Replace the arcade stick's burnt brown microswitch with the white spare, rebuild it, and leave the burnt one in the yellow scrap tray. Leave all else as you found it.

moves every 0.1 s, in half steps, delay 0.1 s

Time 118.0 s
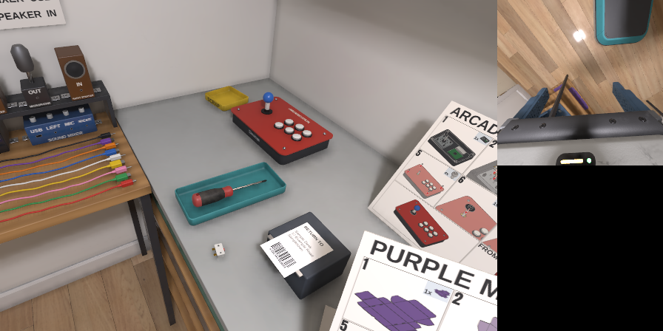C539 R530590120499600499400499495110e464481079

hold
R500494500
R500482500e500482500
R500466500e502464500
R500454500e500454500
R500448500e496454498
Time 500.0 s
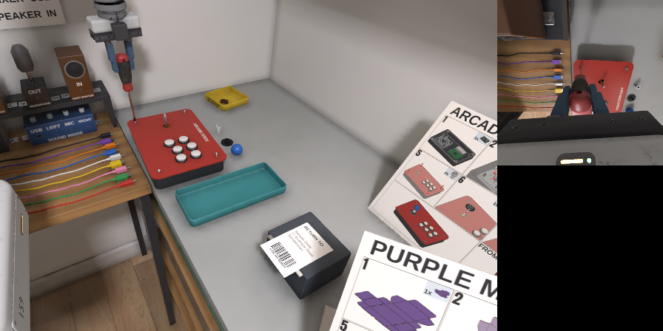C539 R424587448500600500587500550031e412484367

R498502502500568500500
hold
hold
R500502500500500500500
hold
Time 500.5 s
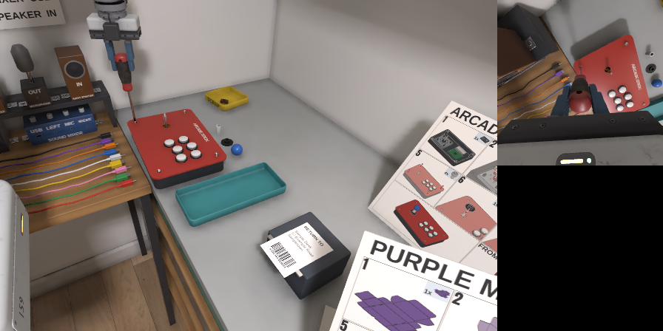C539 R424587448500600500599500511031e412484367

hold
R500494500
R500488500500490500500
R500488500500450500500
R498494498500408500500
R500498498500388498500
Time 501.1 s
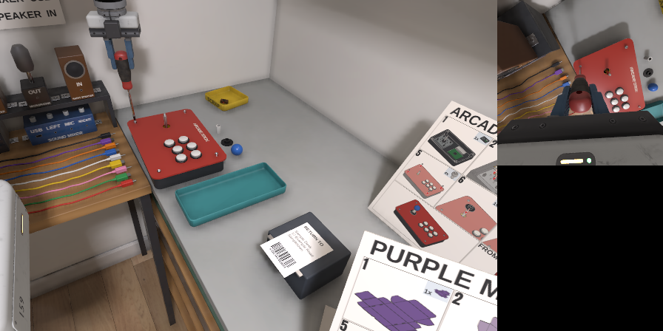C539 R424586448500600500597500526031e412483367

R500498498500384498500
R500498498500384500500
R500500498500386500500
R502500500500386500500
R502498500500384500500
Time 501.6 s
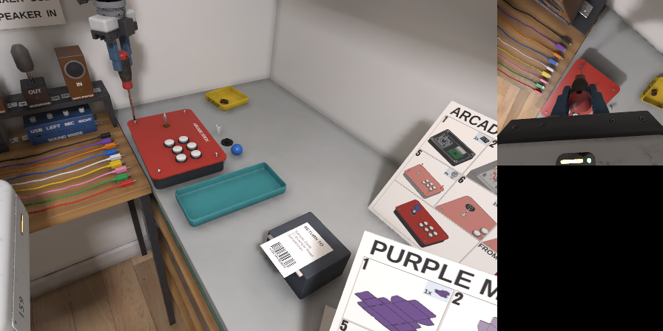C539 R424586448500600500524500597031e412483366

R502498500500384500500
R502498500500384498500
R502498500500384498500
R502500500500384500500
R502500500500384500500
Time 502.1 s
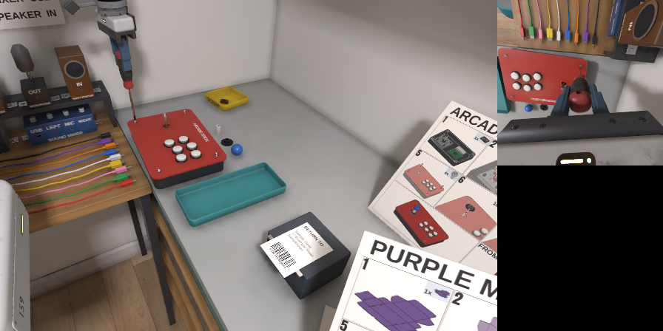C539 R425585448500600500426500567031e412483366

R502500500500384498500
R500498502500384498500
R498498502500384498500
R500500502500384500500
R500500502500384500500
